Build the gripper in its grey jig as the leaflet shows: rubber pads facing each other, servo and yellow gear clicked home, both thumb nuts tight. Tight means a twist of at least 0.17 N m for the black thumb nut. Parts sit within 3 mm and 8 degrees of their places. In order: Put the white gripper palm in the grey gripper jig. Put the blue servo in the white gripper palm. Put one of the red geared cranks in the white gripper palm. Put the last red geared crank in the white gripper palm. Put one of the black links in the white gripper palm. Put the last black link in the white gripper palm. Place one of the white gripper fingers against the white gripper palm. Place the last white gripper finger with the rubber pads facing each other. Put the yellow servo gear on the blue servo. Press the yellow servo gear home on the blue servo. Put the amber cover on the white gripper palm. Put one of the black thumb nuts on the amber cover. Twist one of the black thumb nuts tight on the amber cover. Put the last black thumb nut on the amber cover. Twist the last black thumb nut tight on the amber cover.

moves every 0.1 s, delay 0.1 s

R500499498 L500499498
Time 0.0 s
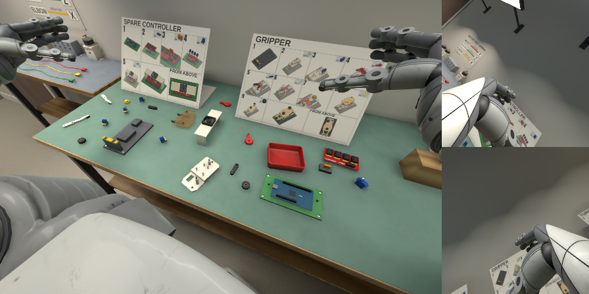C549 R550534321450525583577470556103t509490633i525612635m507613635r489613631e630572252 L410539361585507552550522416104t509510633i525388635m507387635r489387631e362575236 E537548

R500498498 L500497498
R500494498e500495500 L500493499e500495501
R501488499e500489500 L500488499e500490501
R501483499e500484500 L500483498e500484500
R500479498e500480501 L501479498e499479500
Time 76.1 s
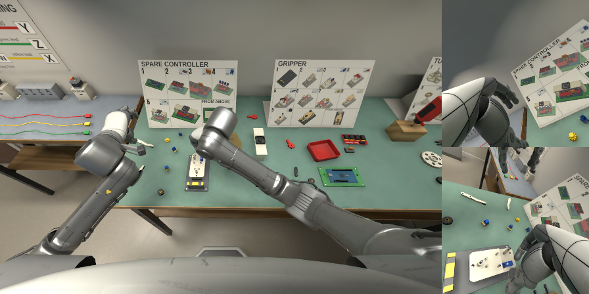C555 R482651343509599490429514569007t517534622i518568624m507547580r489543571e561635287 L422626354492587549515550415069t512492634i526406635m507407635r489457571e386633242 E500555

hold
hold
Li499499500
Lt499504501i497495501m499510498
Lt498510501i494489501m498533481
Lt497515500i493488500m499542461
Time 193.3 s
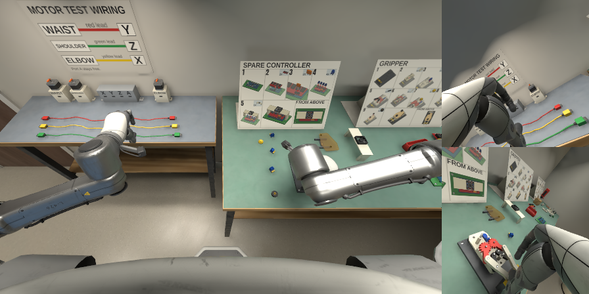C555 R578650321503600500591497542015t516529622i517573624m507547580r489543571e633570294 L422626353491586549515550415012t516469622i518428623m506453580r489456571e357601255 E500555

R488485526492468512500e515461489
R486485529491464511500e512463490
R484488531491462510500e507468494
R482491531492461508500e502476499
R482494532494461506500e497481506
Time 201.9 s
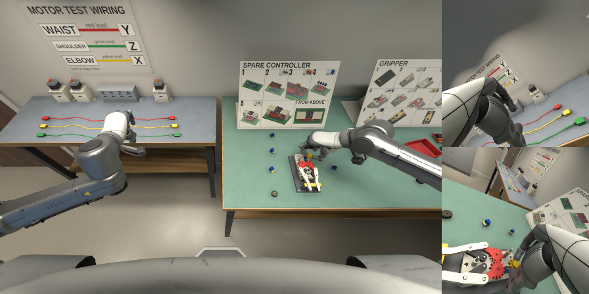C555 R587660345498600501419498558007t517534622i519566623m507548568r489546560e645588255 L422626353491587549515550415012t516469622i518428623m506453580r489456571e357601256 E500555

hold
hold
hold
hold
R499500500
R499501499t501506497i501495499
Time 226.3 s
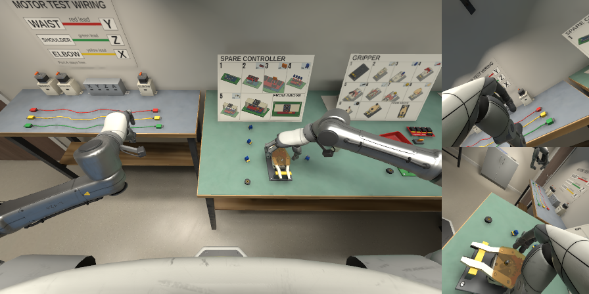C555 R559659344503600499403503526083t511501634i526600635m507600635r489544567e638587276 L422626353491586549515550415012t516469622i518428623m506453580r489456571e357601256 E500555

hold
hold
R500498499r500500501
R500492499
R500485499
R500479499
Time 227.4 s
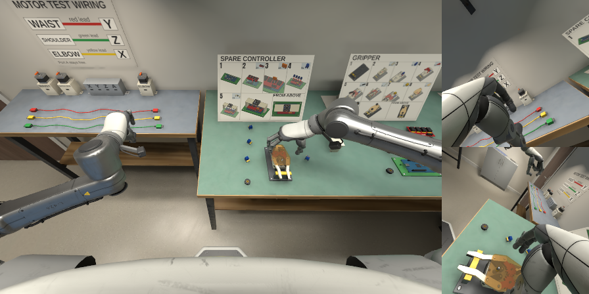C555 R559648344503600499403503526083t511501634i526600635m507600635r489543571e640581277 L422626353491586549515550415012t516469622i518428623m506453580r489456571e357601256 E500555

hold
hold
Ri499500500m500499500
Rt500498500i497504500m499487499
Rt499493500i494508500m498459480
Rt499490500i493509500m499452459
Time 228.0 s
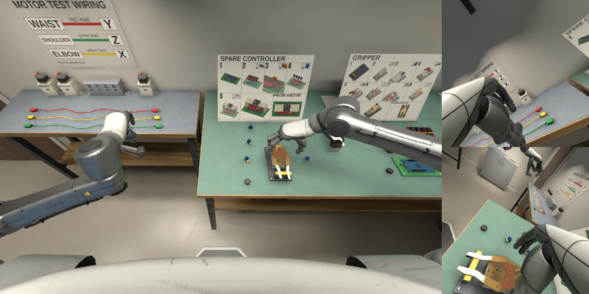C555 R559647344503600499403503526081t510500634i524603635m507592634r489543571e640581277 L422626353491586549515550415012t516469622i518428623m506453580r489456571e357601256 E500555

Rt498491499i493507499m501464453
hold
Rm501496488
Rm500499493
hold
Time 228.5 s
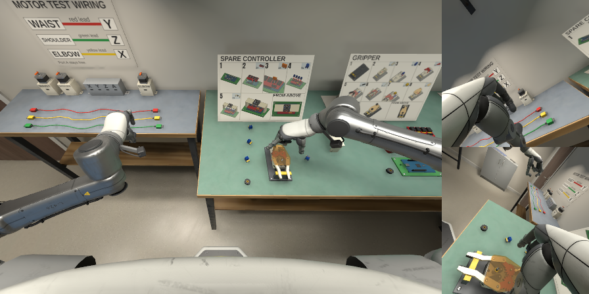C555 R559647344503600499403503526073t509490633i516612634m507547584r489543571e640581277 L422626353491587549515550415012t516469622i518428623m506453580r489456571e357601256 E500555

R496501497500498500500t501506501i500497501
R490503494501496501500t501509501i500493501
R481504489503493501500t502512501i500490501
R472505484504490502500t502511500i500490500
R463507480503486503500t502510499i500491500
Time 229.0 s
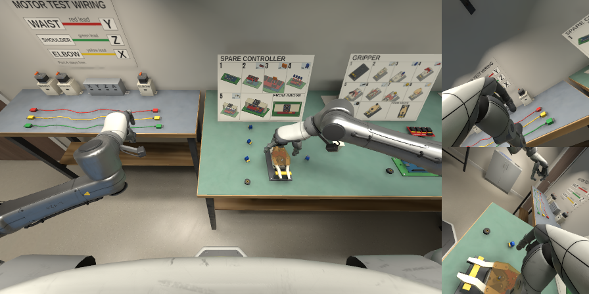C555 R553649342502600502402502518058t510500634i516603636m507547580r489543571e639583277 L422626353491587549515550415012t516469622i518428623m506453580r489456571e357601255 E500555

R456510477501484503500t502509495i500490496
R454514477500483502500t502509492i500489493
R456518478498484502500t503510490i500490490
R462519480497486502500t502510492i500491491
R470516484497489502500t502510496i501491495
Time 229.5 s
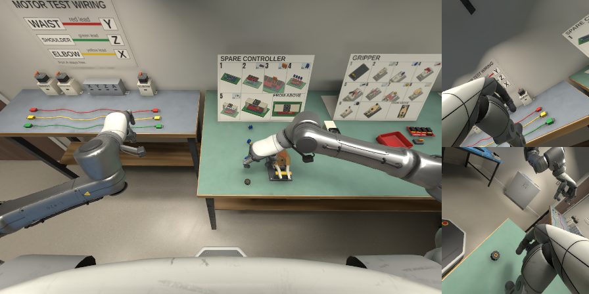C555 R531656331497600502401497490033t514517625i516585627m507547580r489543571e630594285 L422626353491587549515550415012t516469622i518428623m506453580r489456571e357601256 E500555

R480514489498493501500t499499502i500499500
R490513494t499501501i500497499m500500498r500500498
R497509497500499501500t499495500i500497499m500501500r499500500
R501504499t500501498i500498499m500500501r500500501
Rt500502498i500497500m500500501r500500501
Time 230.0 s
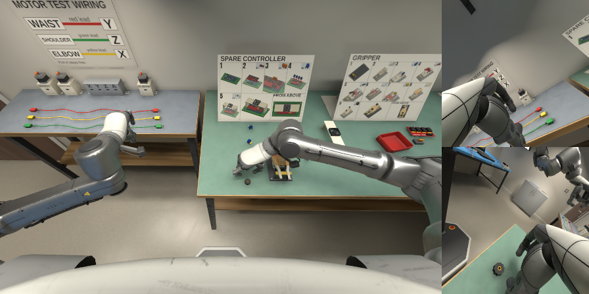C555 R524663327495600499402495481027t514519624i517578623m507547580r489543571e623600289 L422626353491586549515550415012t516469622i518428623m506453580r489456571e357601255 E500555

Rt501504499
hold
Rt501504500
R500500498t500502499i500497499m500500499
R501506494500503500500t500502500i500500501m501500500
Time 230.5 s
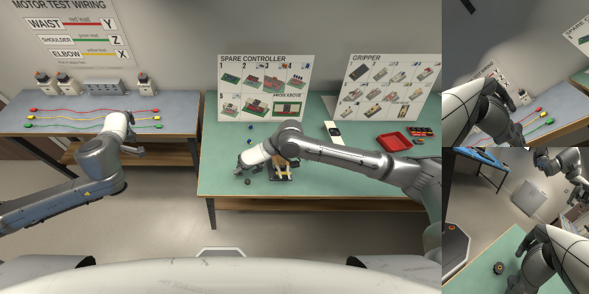C555 R524663327495600499402495481021t515524622i517576623m507547580r489543571e623601289 L422626353491587549515550415012t516469622i518428623m506453580r489456571e357601255 E500555

R502512490500506499500t500501500i500501500m500500501
R503516489501506499500i500501500m500500501
R502517491501505500500
R501516495
R501513498
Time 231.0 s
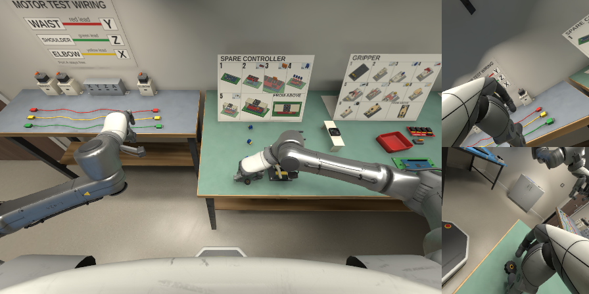C555 R524671323496600499401496490020t515525622i517576623m507547581r489543571e623606283 L422626353491586549515550415012t516469622i518428623m506453580r489456571e357601256 E500555

R501507499
R500502499
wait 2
Rt500501500i500499500
Rt501505500i501496500
hold
Ri500496500
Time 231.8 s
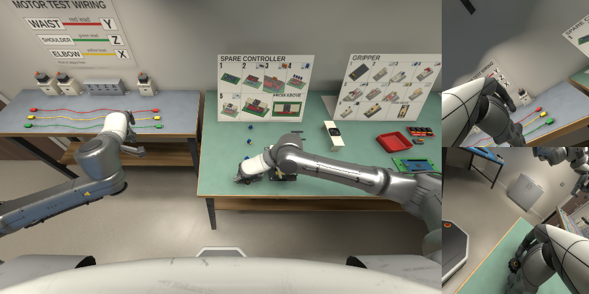C555 R525673323496600500401496490017t516527622i518574623m507547581r489543571e623607282 L422626353491587549515550415012t516469622i518428623m506453580r489456571e357601256 E500555

Rt501504500i500496500
Rt501504500i500496500
Ri501496500
Rt500499500i500500501
Rt500502500i500497499m500500499r500500499
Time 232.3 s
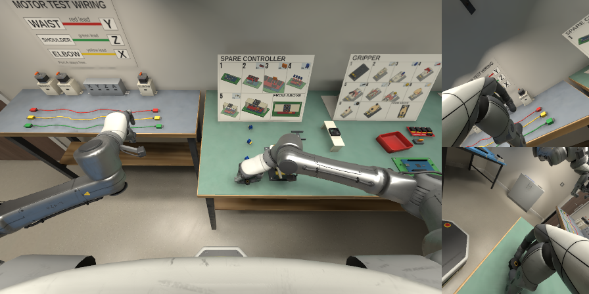C555 R525673323496600500401496490010t517531622i518570624m507547581r489543571e623607282 L422626353491587549515550415012t516469622i518428623m506453580r489456571e357601256 E500555

Rt500505499i500495498m500500496r500500497
Rt500506499
Rt500506499i501494498m500500496r500500497
Rt500506499m500500497r500500497
Rt500505499m500500497r500500497
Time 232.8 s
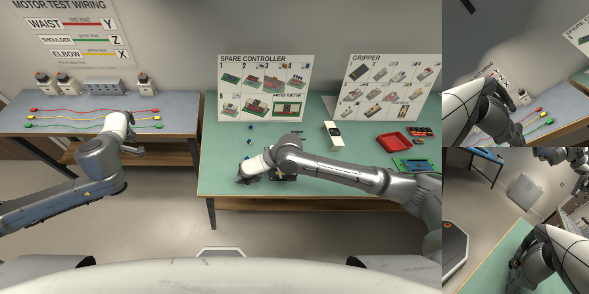C555 R525673323496600500401496490009t517532622i518569623m507547577r489543568e623607282 L422626353491587549515550415012t516469622i518428623m506453580r489456571e357601256 E500555

Rm500500497r500500497
Li500500501
Rm500500497r500501497 Lt501491502i499489504m500498504r500500501
Lt505470502i498463506m499488535r500501517
Rm500500497r500501497 Lt510445492i504436494m497442555r496473551
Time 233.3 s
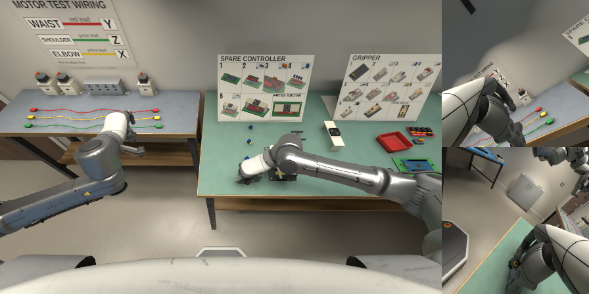C555 R525673323496600500401496490009t517532622i518568623m507547571r489544563e623607282 L422626353491587549515550415010t518460625i517415628m506452590r490458575e357601256 E500555

Lt512439480i509433479m498394532r493417551
Rm500501498r500501498 Lt509457480i510460481m500395494r492394519
Lt505478485i508485490r496418488
Lt502491491i504494494m501488491r499465481
Rm500501499r500502500 Lt500499498i498506506m500508507r500490491
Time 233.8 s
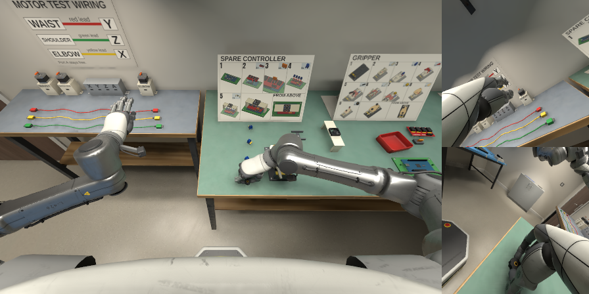C555 R525673323496600500401496490010t517532622i518568623m507548569r489545560e623607282 L422626353491586549515550415039t529400606i527351611m505338613r481353614e357601256 E500555

Lt498511500i491539525m499552523r500519511
Lt495530496i490575530m500596500r504576514
Lt493549485i495588516m501596465r507604479
Li499561502m502561449r507581451
Lt498521483i501530497m502519465r504534449
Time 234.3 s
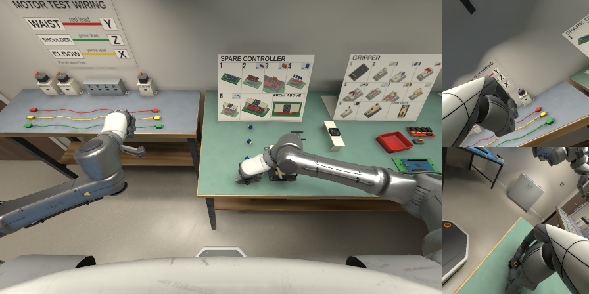C555 R525673323496600500401496490010t517532622i518568623m507549568r489547560e623607282 L422626353491587549515550415000t523444597i518435638m506449596r488452598e357601256 E500555

Lt500506492
Lt500502496i500505499m501501494r500500491
R500498499 L502499499t500502496m500500495
R500491499 L508501498500502501500t500502498
R502483501500498500500 L518503497500505503500t500501499i500501500
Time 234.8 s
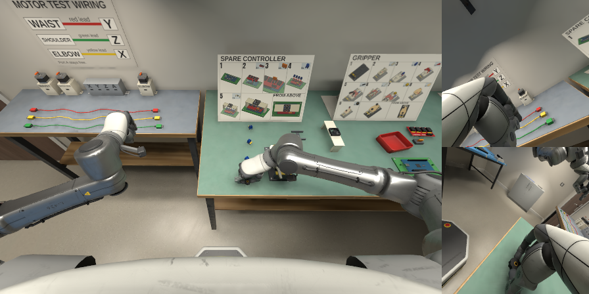C555 R525673323496600500401496490010t517532622i518568623m507549568r489547561e623607282 L422626353491587549515550415000t523451587i518448635m507453581r489457572e358602256 E500555

R508478508502490500500 L531504495500509505500
R516476515505480500500 L542506494500512507500e514514519
R522477523506470499500 L551508493500515508500e518515523
R526477528506464498500 L556508492501517508500e522517525
R527477531505461497500 L559507491501518508500e525518526
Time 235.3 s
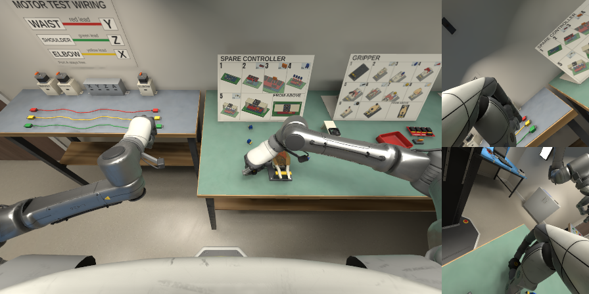C555 R533661333496600507412500452010t517532622i518568623m507549568r489547561e624592294 L445630350491585552488551415000t522452587i519449634m507453580r489457571e366610265 E500555

R527479531503461496500 L560506490502518509500e527517528
R527483530501461495500 L560505490502518509500e529514528
R527489530499461495500 L559505490503518508500e530512528
R526491530497463495500 L559506491503518507500e530510527
R524492529496465495500 L559508491504518507500e531509526
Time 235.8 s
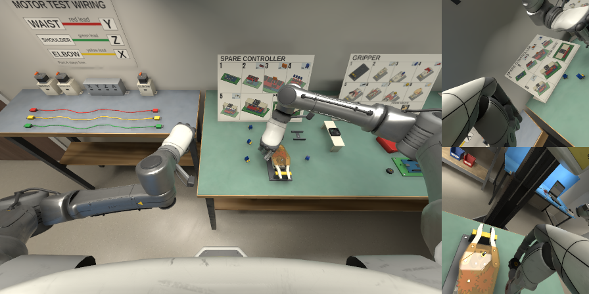C555 R546654347496600507458505409010t517532622i518568623m507549568r489547561e616582307 L473633346494581558458550425000t522452587i519449634m507453580r489457571e379617277 E500555

R520492525496470496500 L558509491505518507500e532508524
R516495519495475496500e471490522 L558511490506518507500e532507523
R510502511497485497500e478491516 L557514490506517506500e531506521
R504508504499493498500e486495510 L557516490506517505500e531505519
R502507500 L555516490506517505500e531503518
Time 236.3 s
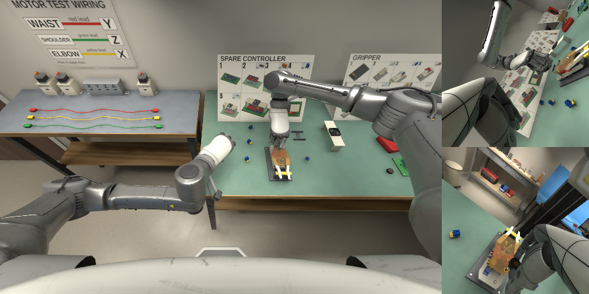C555 R554653357499600499499499400010t517532622i518568623m507549568r489547561e603577318 L504639342502575566431549447000t522452587i519449634m507453580r489457571e396622288 E500555

L555516491507518504500e531502517
L554515491507517503500e531501516
Rt500506498 L552514492507517503500e531500515
L550513492507516503500e531499514
L548512493507515502500e531498513
